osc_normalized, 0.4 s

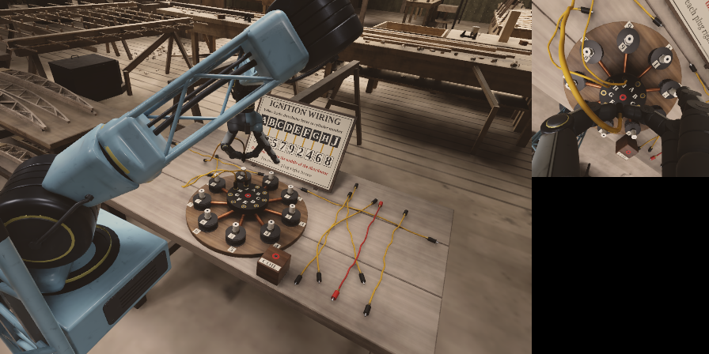R 674 10 1068, 0 0 -100, 63 -78 0, 7, tips 0 -17 157, 30 100 175, 0 13 160, -30 108 170. Base. Camera -124 -454 1621, 75 35 -56, 46 -88 6

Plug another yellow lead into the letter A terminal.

[0.146, -0.148, -0.152, 0.009, 0.003, 0.801, 1.00, 0.000, 0.000, 0.000, 0.000, 0.000, 0.000, 0.000, 0.000, 0.000, 0.000, 0.000, 0.000, 0.000, 0.000, 0.000]
